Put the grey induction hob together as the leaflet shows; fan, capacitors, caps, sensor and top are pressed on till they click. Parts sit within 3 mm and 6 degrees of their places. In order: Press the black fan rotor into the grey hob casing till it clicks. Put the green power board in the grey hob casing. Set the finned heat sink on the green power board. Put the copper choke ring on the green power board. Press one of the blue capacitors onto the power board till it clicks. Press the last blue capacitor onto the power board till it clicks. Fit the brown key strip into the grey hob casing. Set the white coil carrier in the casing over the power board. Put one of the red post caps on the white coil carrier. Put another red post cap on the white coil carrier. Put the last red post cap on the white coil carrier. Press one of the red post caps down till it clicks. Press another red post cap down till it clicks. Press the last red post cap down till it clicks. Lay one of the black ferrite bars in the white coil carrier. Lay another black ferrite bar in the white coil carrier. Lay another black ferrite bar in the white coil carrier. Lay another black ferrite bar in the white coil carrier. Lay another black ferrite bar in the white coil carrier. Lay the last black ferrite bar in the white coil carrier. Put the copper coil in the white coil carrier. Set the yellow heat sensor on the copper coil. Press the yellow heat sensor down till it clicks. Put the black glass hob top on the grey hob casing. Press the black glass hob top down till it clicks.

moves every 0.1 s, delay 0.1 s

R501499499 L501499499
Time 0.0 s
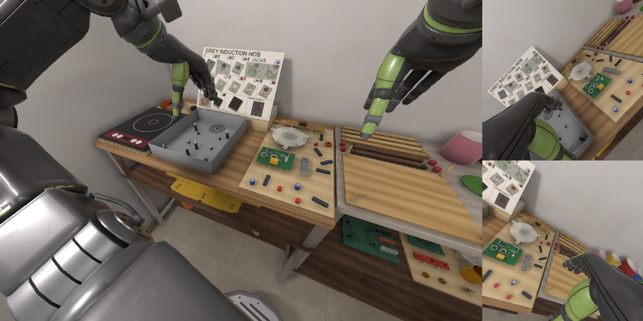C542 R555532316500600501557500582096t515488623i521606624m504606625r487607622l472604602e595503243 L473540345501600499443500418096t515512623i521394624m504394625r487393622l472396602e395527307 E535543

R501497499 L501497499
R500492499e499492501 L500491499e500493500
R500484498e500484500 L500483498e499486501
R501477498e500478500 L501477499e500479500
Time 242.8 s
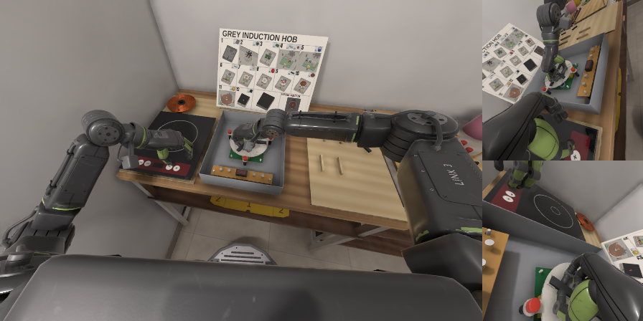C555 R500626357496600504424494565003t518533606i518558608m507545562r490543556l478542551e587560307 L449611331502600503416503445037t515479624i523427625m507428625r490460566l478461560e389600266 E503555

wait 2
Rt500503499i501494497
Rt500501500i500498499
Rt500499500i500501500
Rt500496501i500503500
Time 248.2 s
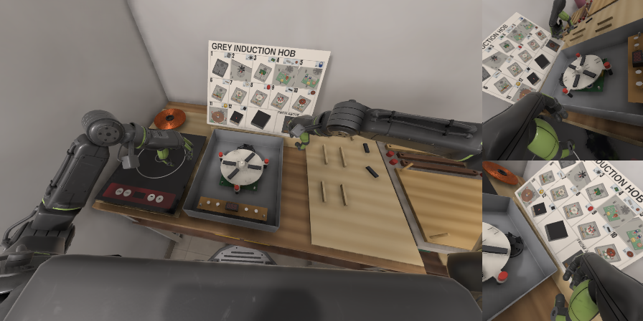C555 R550607348499600504478496597014t518526606i517567608m506544574r490540566l479539559e620550280 L449611331502600503416503445037t515479624i523427625m507428625r490460566l478461560e388600266 E503555

R550499489499527499500e514500476
R550500489499527500500e512500476
R551499490499527500500e511500477
R552499489499527500500e509500478
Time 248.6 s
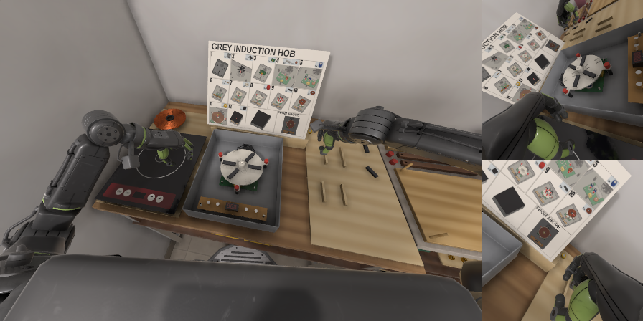C555 R572608344500600503519497598014t518526606i517567608m506544574r490540566l479539559e626550269 L449611331502600503416503445037t515479624i523427625m507428625r490460566l478461560e388600266 E503555

R552499488499527500500
R551500488499526500500
R552502488499526500500
R551506488500525500500
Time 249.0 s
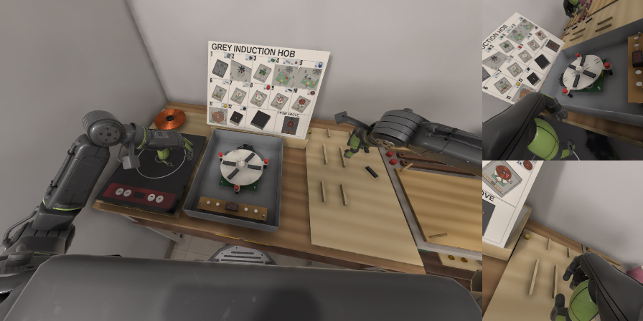C555 R594608339500600502556499583014t518526606i517567608m506544574r490540566l479539559e630550259 L449612331502600503416503445037t515479624i523427625m507428625r490460566l478461560e388600266 E503555

R550510488500523500500
R547517489499522500500
R543524490499521500500
R533534491500520499500
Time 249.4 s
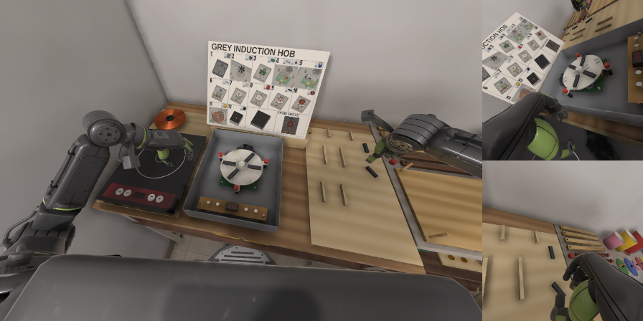C555 R618614334499600501584500555014t518526606i517567608m506544574r490540566l479539559e632552252 L449612331502600503416503445037t515479624i523427625m507428625r490460566l478461560e388600266 E503555

R522539493500517499500e498506510
R511535496500511500500e497505512
R504525498500506500500
R500513498
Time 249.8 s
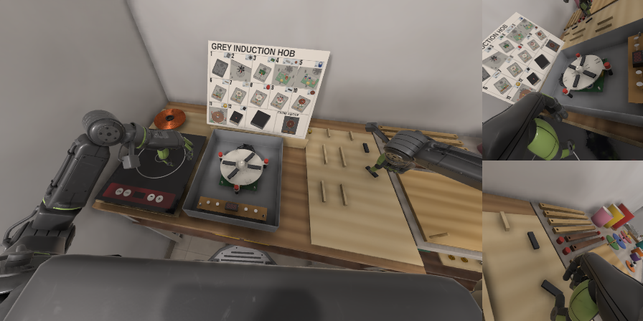C555 R627630332499600501593501536014t518526606i517567608m506544574r490540566l479539559e631555256 L449611331502600503416503445037t515479624i523427625m507428625r490460566l478461560e388600266 E503555

hold
hold
hold
hold
R498498501
